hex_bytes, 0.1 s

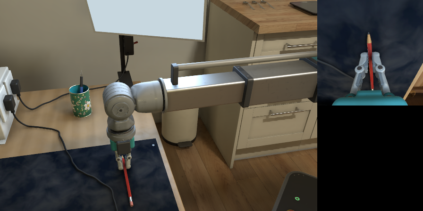R -89 554 584, 0 100 0, 97 0 23, 6. Camera 1329, 0 54 84, 100 0 0

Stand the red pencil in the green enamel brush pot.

8007FE792800800800FFF
